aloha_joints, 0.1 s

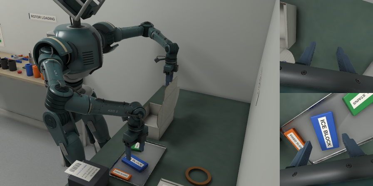R joints 79 47 -100 92 82 -72 63, 479 -246 868, -1 1 -100, 29 96 0, 73. L joints 95 67 -104 108 89 -82 41, 426 329 971, -1 1 -100, 0 100 1, 50. Torso joints 444. Base. Camera 858 -1064 1592, -37 82 -44, 91 42 3
[1.662, 1.161, -1.812, 1.882, 1.550, -1.424, 0.718, 0.45, 1.373, 0.816, -1.744, 1.600, 1.430, -1.262, 1.106, 0.66, 0.444, 0.000, 0.000, 0.000]

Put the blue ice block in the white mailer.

[1.662, 1.161, -1.811, 1.881, 1.550, -1.424, 0.718, 0.45, 1.360, 0.809, -1.746, 1.589, 1.421, -1.250, 1.101, 0.66, 0.444, 0.000, 0.000, 0.000]
